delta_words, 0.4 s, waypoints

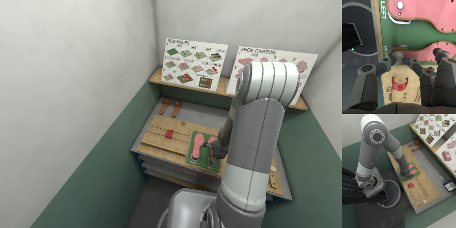R 287 821 370, -1 100 4, 31 -4 95, 14, tips 0 -20 176, 30 95 176, 0 18 178, -30 96 176. Base. Camera 1711, 0 73 68, 100 0 0

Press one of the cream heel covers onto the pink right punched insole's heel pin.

R up 1 away 1 tipaway 0 close 14t500507498i500502499m500487496r500502499 B500500500
